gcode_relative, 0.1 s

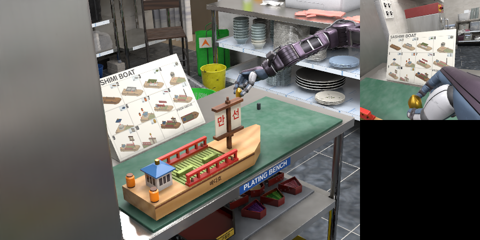R 573 -46 1032, 23 71 -66, 95 -30 1, 9, tips 13 23 105, 13 52 106, 5 37 54, -9 35 48, -18 35 44. Base. Camera -49 1428 1673, 46 -78 -42, -88 -48 -7

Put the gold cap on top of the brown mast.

G91 G1 X-3.1 Y18.1 Z12.3 A0.0 B0.0 C2.8 S0.0
